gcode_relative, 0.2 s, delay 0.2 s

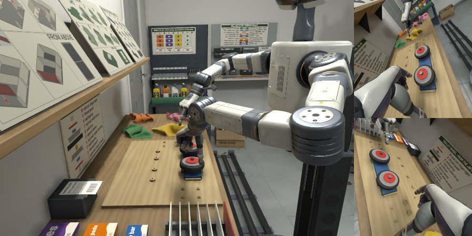R 462 -231 135, -1 0 -100, 82 58 -1, 72, tips 15 -12 123, 15 105 123, 6 44 74, -10 41 66, -22 39 59. L 477 141 127, 0 0 -100, -37 93 0, 70, tips 15 12 123, 15 -102 125, 6 -43 74, -10 -40 66, -21 -39 59. Base. Camera 550 966 522, -2 -96 -29, -100 3 -2

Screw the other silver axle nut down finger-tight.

T2 G91 G1 X0.6 Y18.0 Z2.0 A0.0 B0.1 C7.7 S70.0
